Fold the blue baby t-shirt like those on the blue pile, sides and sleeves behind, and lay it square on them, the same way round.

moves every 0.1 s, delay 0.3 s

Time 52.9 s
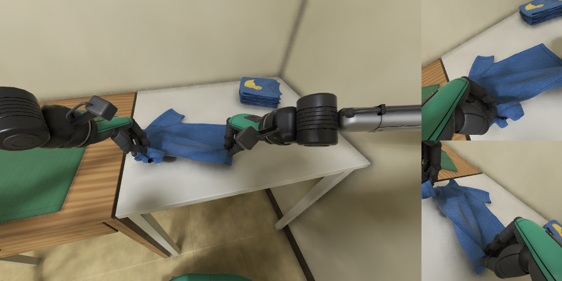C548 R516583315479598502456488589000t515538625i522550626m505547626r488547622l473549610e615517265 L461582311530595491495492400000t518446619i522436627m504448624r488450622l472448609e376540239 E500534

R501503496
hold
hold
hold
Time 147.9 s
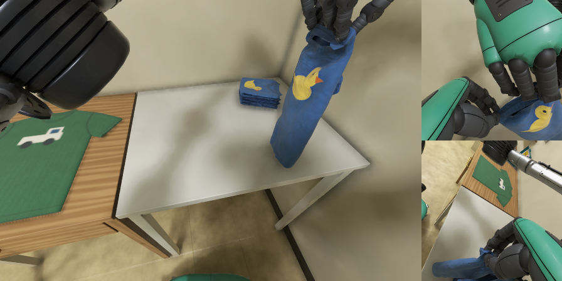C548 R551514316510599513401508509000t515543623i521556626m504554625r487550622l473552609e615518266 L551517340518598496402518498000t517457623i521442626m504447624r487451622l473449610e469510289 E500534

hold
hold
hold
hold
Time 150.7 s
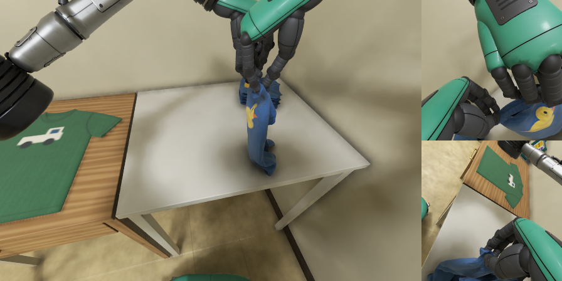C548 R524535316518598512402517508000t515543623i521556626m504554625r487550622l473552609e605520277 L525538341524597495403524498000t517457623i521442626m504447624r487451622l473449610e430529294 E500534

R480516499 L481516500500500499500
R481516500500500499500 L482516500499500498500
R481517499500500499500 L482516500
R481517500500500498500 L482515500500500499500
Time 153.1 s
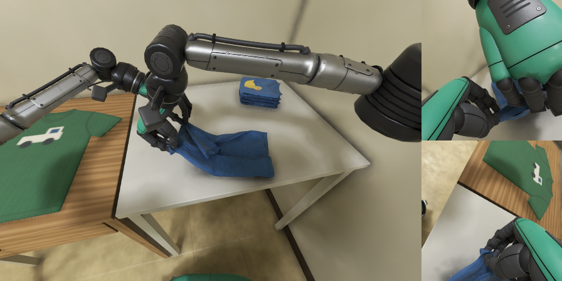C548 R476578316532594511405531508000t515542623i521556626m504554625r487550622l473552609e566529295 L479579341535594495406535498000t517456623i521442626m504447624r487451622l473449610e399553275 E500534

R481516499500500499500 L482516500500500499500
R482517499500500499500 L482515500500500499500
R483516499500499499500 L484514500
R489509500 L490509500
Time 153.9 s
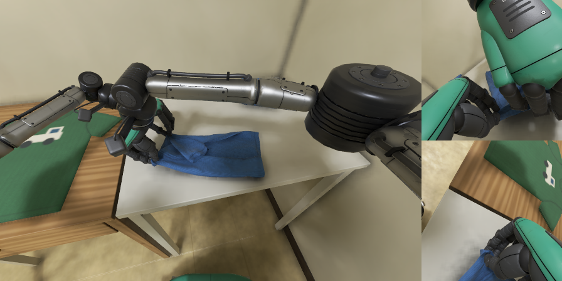C548 R464589316535593510406535507000t515543623i521556626m504554625r487550622l473552609e552534296 L468590341537593495407537498000t517456623i521442626m504447624r487451622l473449610e396556270 E500534

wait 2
L500499500
hold
R500500500 L500500500
R498504500501501502500 L499504500500500502500
R497508499501501504500 L498508500500500505500e501495503
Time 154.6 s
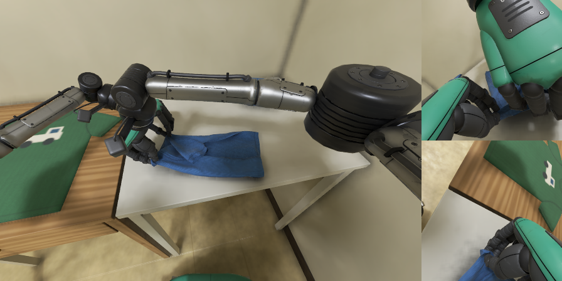C548 R464589316535593511406534507000t515543623i521556626m504554625r487550622l473552609e552534296 L467590341537593495407537498000t517456623i521442626m504447624r487451622l473449610e396557270 E500534

R497511499501501505500 L497510500500500508500
R497510499501501506500 L497509501500500508500t501483492
R497507499501500507500t501501500i500497499m500502500r500503500l499503500 L498507500500500508500t500490495i499510496m500500499r500496500l499496500
R497502500501500507500t500491501i500505500m500509501r500511500l498511501 L498502500500500508500t499505500i499499499m500492501r500492500l499490500
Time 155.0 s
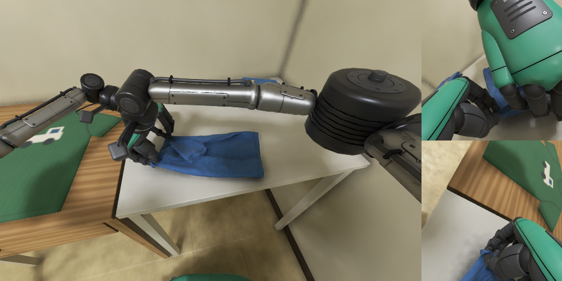C548 R463592317531594511405530509000t515543623i521556626m504554625r487550622l473552609e553536296 L466593341531595495405531498000t517457623i521442626m504447624r487451622l473449610e396555270 E500534

R497500500500500507500t500484502i500511500m500513501r500516501l500515500 L498499500500500508500t498516501i500491499m500486501r500480501l499481500
R497499499500500508500t500484501i500512500m500512500r500511500e510502500 L498499500500500507500t498518502i500489500m500485502r500485500l500486500
R498499499501500508500r500509500l501507499 L497499499500500507500t499515501i500490500m500491500l501491499
R498499500501500507500t500496500i500503500l500505500 L497499499500500507500t500506500i500496500m500497500r500497499l501497499
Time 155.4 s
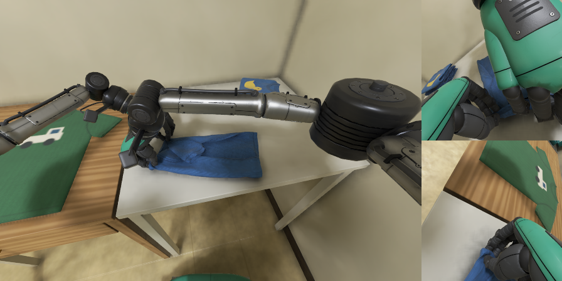C548 R461595317520597512402519509017t515532624i521563626m504564625r487563622l472564610e556539296 L465595342519598495402519498013t515466623i521438625m504437625r487437622l472435610e396554272 E500534

R498500500500500507500l500503500 L498499500499500507500t500501500
R498499500500500507500 L498500500499500507500r500499500l500499500
R498500499501500507500 L498499500500500507500
R497500500501500508500 L498499499500500507500
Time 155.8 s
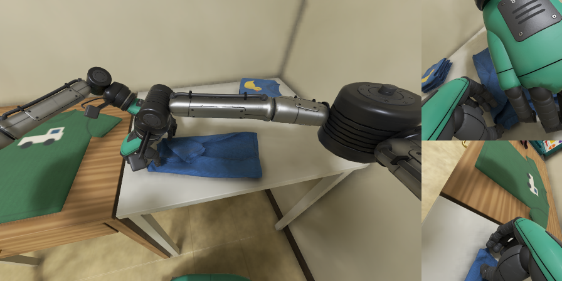C547 R460594317511599513401510509028t515525624i521569626m504569625r487569622l472570610e561540296 L463595342510599495401510498029t515475624i521431625m504432625r487432621l473430609e397552273 E500534

R496499500501500507500 L496499500500500507500
R495499500500501506500 L495499500500501507500
R494499499500500506500 L494499500500501506500
R494498499501500506500 L494497500500500506500
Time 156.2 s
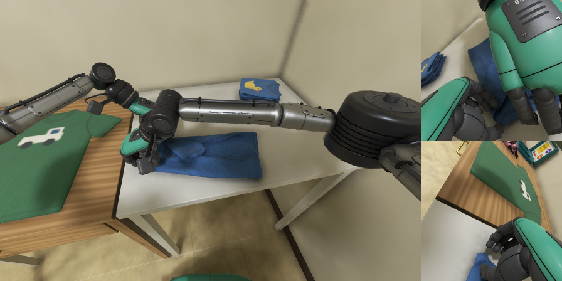C547 R458594317501599514400499509028t515525624i521569626m504569625r487569622l472571609e564543295 L462595342500600495400500498028t515475624i521431625m504432625r487431621l473429609e398550274 E500534

R496491499501500504500 L495489501
R497481499 L495480502500500502500
R498475499 L496474503
R500475499499501500500t500499500i500501500r500501500l500501500 L496474503t500501500i500499500m500499500r500499500l500499500e500488503
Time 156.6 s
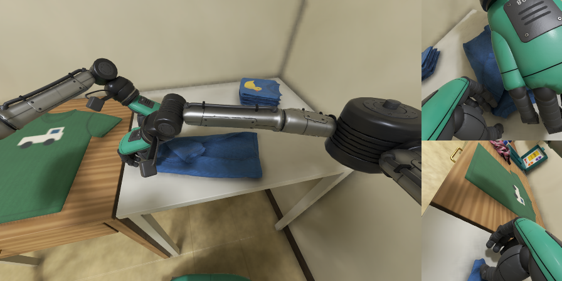C548 R455593316493599515401492509028t515525624i521569626m504569625r487569622l472571609e565545295 L459593342492600494400492499028t515475624i521431625m504432625r487431621l473429609e398548275 E500534

R513479502498505499500 L495475506501496499500
R527484505496509499500e523488498 L493476510502492498500
R536487507495512498500 L492476513502490497500
R538487507494513498500 L492475514502490497500
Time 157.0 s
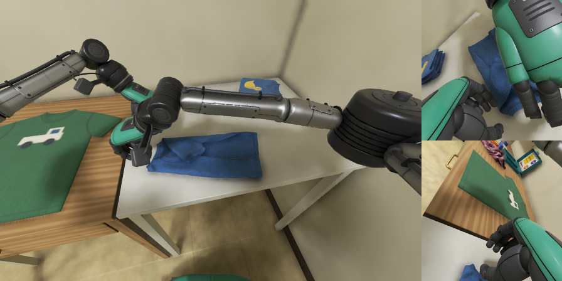C548 R457583316494599514401492512029t515525624i521569626m504569625r487570622l472571609e567541295 L457583344492600495400492497029t515475624i521431625m504431625r487431621l473429609e398544276 E500534

R538488507494513498500 L492475513502490497500
R537488507494513498500 L492476513502490498500
R537488507494513498500 L493476513503490498500
R535488506495512498500 L493476512503490498500
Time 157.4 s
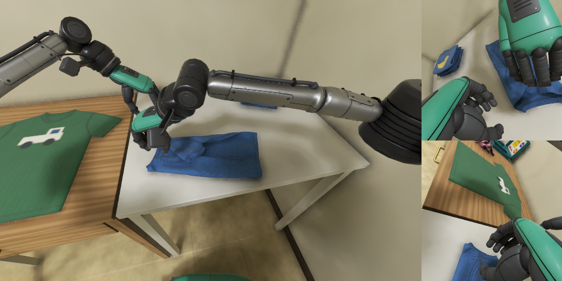C548 R474578319498600506406496533030t515524624i521569626m504569625r487570622l472571609e579537293 L454571350498600497402497480030t515475624i521430625m504431625r487430621l473428609e397541276 E500534

R524492504496508498500 L495484508502493498500
hold
hold
R499500500500500500500
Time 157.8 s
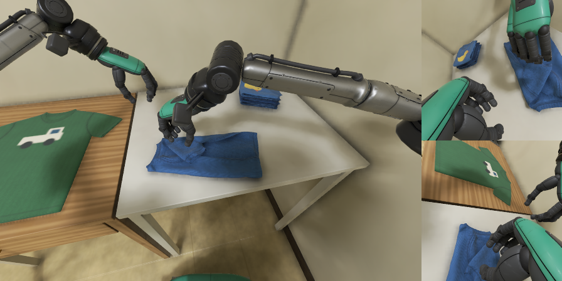C548 R486574321500600500411500546030t515524624i521569626m504569625r487570622l472571609e588535289 L451564354500600500405500469030t515475624i521430625m504431625r487430621l473428609e396538276 E500534

hold
hold
hold
R514501506501506500500e511496495
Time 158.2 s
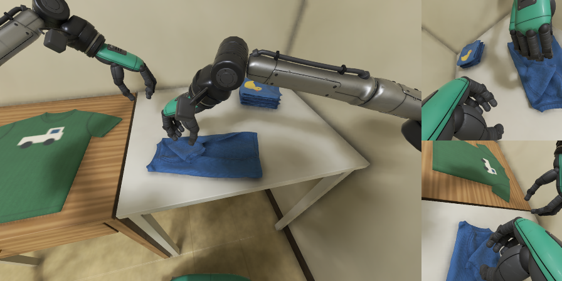C548 R486574321500600499411500546030t515524624i521570626m504569625r487570622l472571609e589535289 L451564354501600500405501469030t515475624i521430625m504431625r487430621l473428609e397538276 E500534

R527503513501512500500e520496490
R535503516500516500500
R535503515500516500500
R535503514500516500500
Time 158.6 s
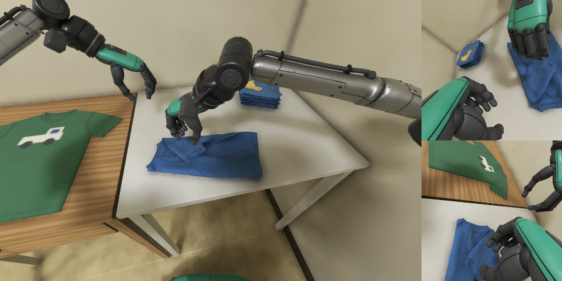C548 R491574324500600500415500553030t515524624i521570626m504569625r487570622l472571609e593534287 L451564354501600500405501469030t515475624i521430625m504431625r487430621l473428609e397538276 E500534

R534504515500515499500
R534504515500515499500
R534503515500515499500
R534503515500516500500e517497486
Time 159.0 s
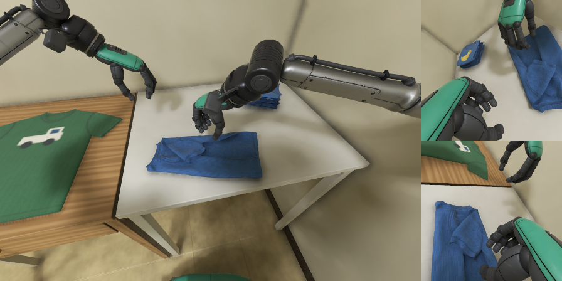C548 R506576330500600500429500571030t515524624i521570626m504569625r487570622l472571609e602535281 L451564354501600500405501469030t515475624i521430625m504431625r487430621l473428609e397538276 E500534

R534503515500516500500
R534503515500515500500
R534503515500515499500
R535503515500515499500
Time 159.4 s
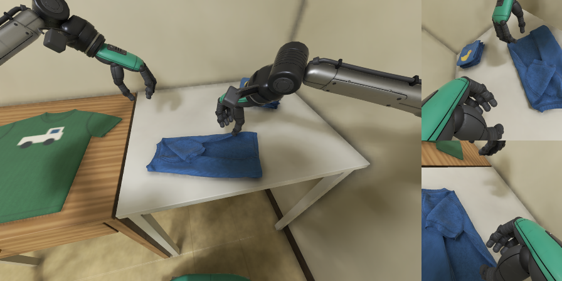C548 R520577336500600500447500585030t515524624i521570626m504569625r487570622l472571609e608534276 L451564354501600500405501469030t515475624i521430625m504431625r487430621l473428609e397538276 E500534

R532503514501515500500
R521502509501509500500
hold
hold
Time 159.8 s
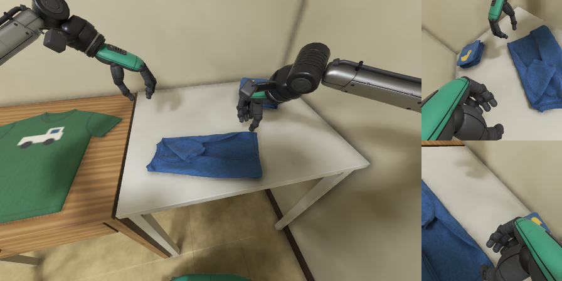C548 R534578342500600500467500594030t515524624i521570626m504569625r487570622l472571609e613535271 L451564354501600500405501469030t515475624i521430625m504431625r487430621l473428609e397538276 E500534

hold
hold
R502507504499504500500
R504514509499508501500
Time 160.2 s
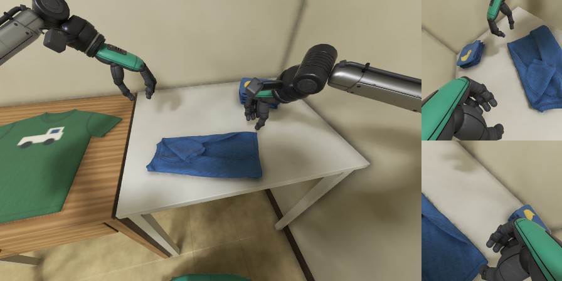C548 R536579343500600501469499595030t515524624i521570626m504569625r487570622l472571609e614535270 L451564354501600500405501469030t515475624i521430625m504431625r487430621l473428609e397538276 E500534

R504518512499509502500
R504518512500509502500
R505518511500509502500e496504504
R505518510500509502500
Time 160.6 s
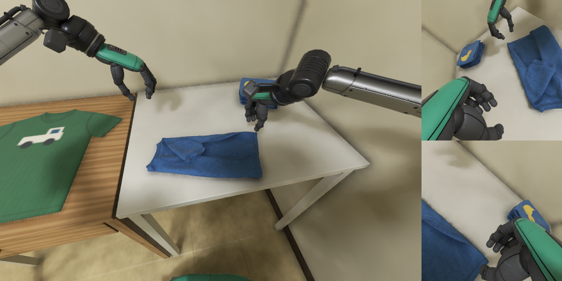C548 R537583346499600500477500597030t515524624i521570626m504569625r487570622l472571609e612537272 L451564354501600500405501469030t515475624i521430625m504431625r487430621l473428609e397538276 E500534

R503516507500506501500
R501516503
R500515500
R500514500
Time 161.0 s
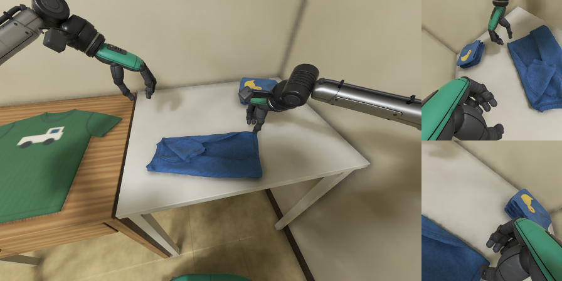C548 R539592350496600499489500599030t515524624i521570626m504569625r487570622l472571609e611539273 L451564354501600500405501469030t515475624i521430625m504431625r487430621l473428609e397538276 E500534

R500508500
hold
R500500499
hold
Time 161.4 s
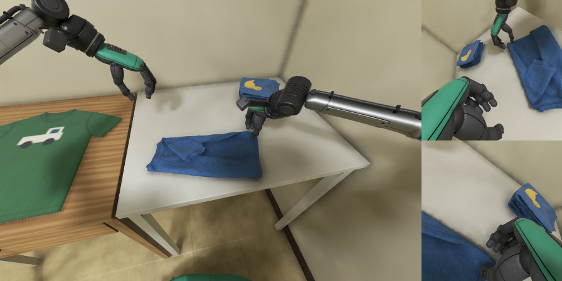C548 R539596350497600499489500599030t515524624i521570626m504569625r487570622l472571609e610541273 L451564354501600500405501469030t515475624i521430625m504431625r487430621l473428609e397538276 E500534

R500500500
R500501500
R500502500
R500502500
R500502500
hold
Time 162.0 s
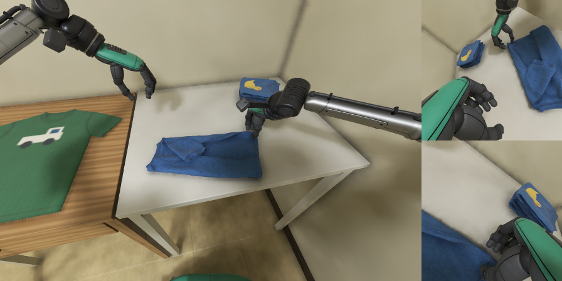C548 R539597350497600499489500599030t515524624i521570626m504569625r487570622l472571609e610542273 L451564354501600500405501469030t515475624i521430625m504431625r487430621l473428609e397538276 E500534

R500502499t500502500i500498500m500499501r500498500l500498500
R500502499t501506499i500497499m500499500r500494500l500494500
R500502498t500502500i500497500r500497500l500498500
R500502498t500503500i500498500m500499500r500495500l500495500
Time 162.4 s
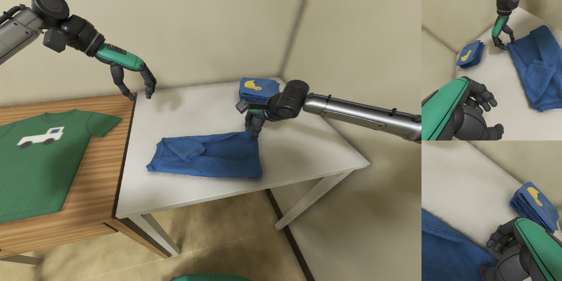C548 R539598350497600499489500599030t515524624i521569626m504569625r487570622l472571609e610542273 L451564354501600500405501469030t515475624i521430625m504431625r487430621l473428609e397538276 E500534

R500502497t501507498i500496499m500498499
Rt500502500i500497500m500496500r500498500l500498500
R501502497t501504500i500497500m500499500r500498500l501498500
Rt501509498i500495499m500498500
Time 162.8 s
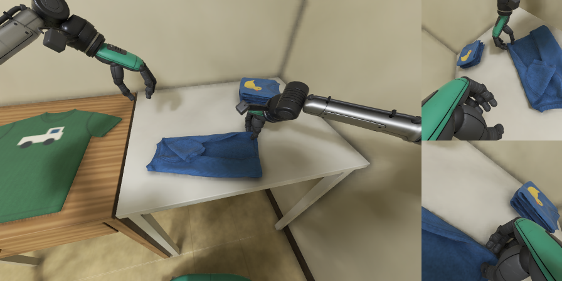C548 R539598350497600499489500599023t515528624i521566625m504567625r487565622l472566609e610542273 L451564354501600500405501469030t515475624i521430625m504431625r487430621l473428609e397538276 E500534

R500502497t502517495i500490497m500496499r500497500l500497500
R500502497m500495498r500497500l500497500
R500501497t501510496i500494498m500496499r500497500
R500501498i500495499m500497500r500497500l500498500
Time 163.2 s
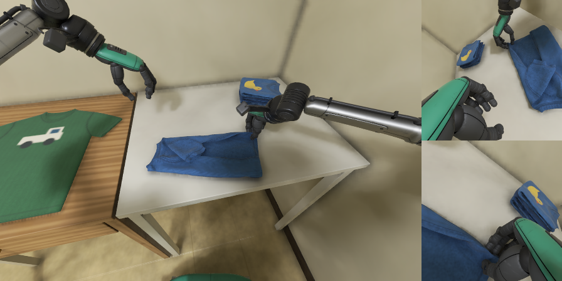C548 R539598349497600499489500599011t516536623i521561624m504565625r487562622l473564609e611542272 L451564354501600500405501469030t515475624i521430625m504431625r487430621l473428609e397538276 E500534

R500501498t500507498
R500501497t500507498i499494499l500498500
R501502496t500508497i499493498m500498500r500498500l500498500
Rt500508497i499492498m500497500l500498500
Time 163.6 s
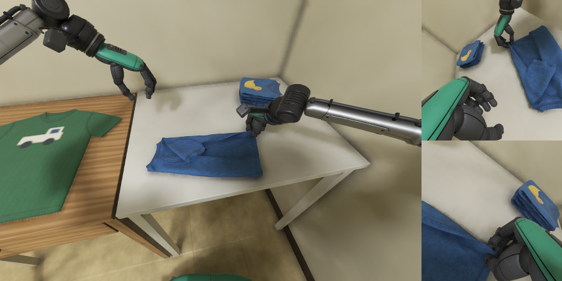C548 R539598348497600500489500599000t517543620i521557624m504560623r487558622l472560609e611542272 L451564354501600500405501469030t515475624i521430625m504431625r487430621l473428609e397538276 E500534

Ri500491497r500498500l500498500
Rt501509496
Rt501510496i500491497m501497499r500498500l500498500
hold
